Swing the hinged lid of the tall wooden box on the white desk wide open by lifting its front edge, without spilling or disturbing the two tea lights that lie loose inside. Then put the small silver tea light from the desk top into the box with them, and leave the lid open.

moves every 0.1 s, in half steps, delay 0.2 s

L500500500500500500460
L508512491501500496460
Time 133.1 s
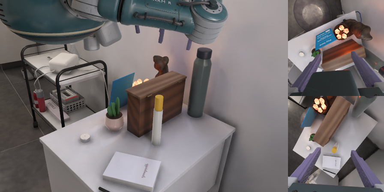C529 R526564454492598515596512473080e534530395 L486572507519598494587486547080e427525536

L522532478502498488460
L538554460499494486500
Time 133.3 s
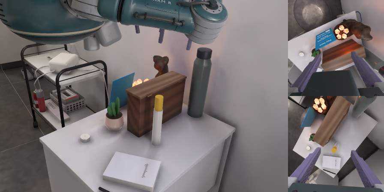C529 R526564454492598515596512473080e534530395 L487572507520598494587485547080e427526536

L548568448489488484460
L547578443471482482460
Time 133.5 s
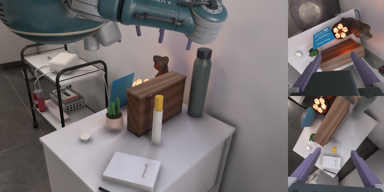C529 R526564454492598515596512473080e534530395 L490577503525597495585481549068e429529535

L540584446452478483460
L526580458440478483460
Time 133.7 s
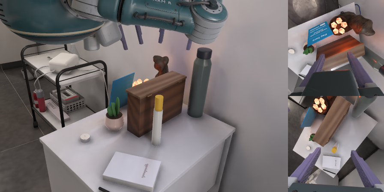C529 R526563454492598515596512473080e534530395 L495585498530595489582480555050e430534534

L516570470438482483460
L505554485446486482500
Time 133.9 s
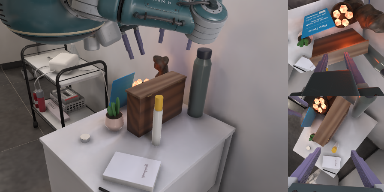C529 R526563454492598515596512473080e534530395 L498593493536589473576488563032e426541533

L501540492458488484500
L500524498474492489500
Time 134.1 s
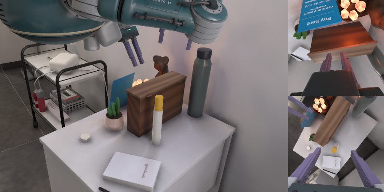C529 R526563454492598515596512473080e534530395 L499599491543580459573497569014e420545532

L500512500
hold
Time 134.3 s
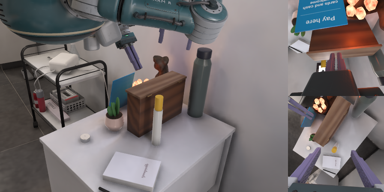C529 R526564454492598515596512473080e534530395 L499602490547574452570501571000e417548531

hold
L505520495
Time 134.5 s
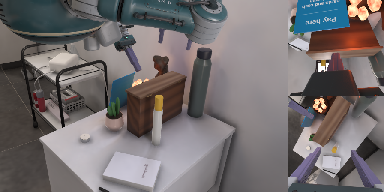C529 R526564454492598515596512473080e534530395 L499602490548573451570501571000e416548531

L510542488
L518558479500502500500
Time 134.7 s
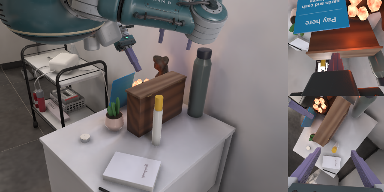C529 R526564454492598515596512473080e534530395 L499603490548573451570501571000e417548530

L520558477e532526481
L522550478
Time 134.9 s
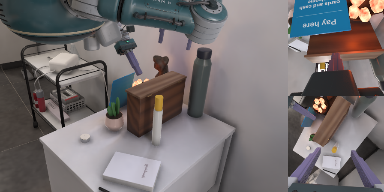C529 R526564454492598515596512473080e534530395 L501609488548573451571501571000e419552528

L520536481
L515520484
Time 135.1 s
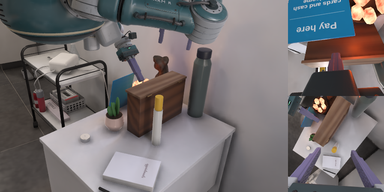C529 R526564454492598515596512473080e534530395 L503614486548573451571501570000e422554527

L510508490
L507496493
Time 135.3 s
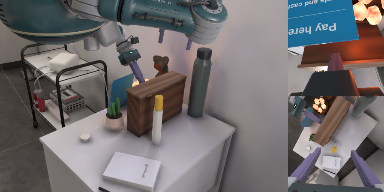C529 R526564454492598515596512473080e534530395 L505616484548573451571501571000e424555525

L505486497
L502478498
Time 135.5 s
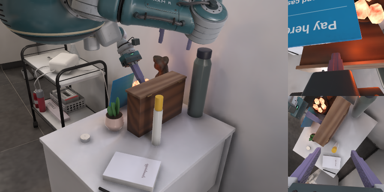C529 R526564454492598515596512473080e534530395 L505616484548573451571501571000e425556525

L502474500
L504466499
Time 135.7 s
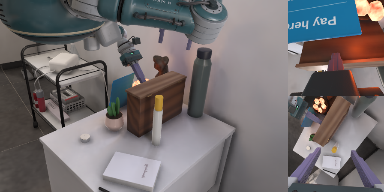C529 R526564454492598515596512473080e534530395 L506614483548573451571501571000e425555525

L507460493
L512456488
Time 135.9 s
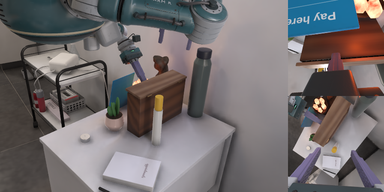C529 R526564454492598515596512473080e534530395 L506611483548573451571501571000e425554526

L517456483500500500500
L522456480
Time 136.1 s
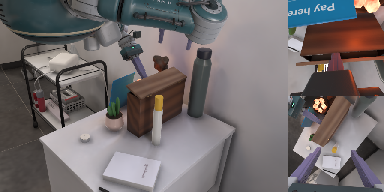C529 R526564454492598515596512473080e534530395 L507607483548573451571501571000e426552527

L525458474
L528464470
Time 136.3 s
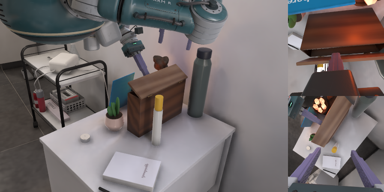C529 R526564454492598515596512473080e534530395 L509603481548573451571501571000e428551527

L530472469
L532480469
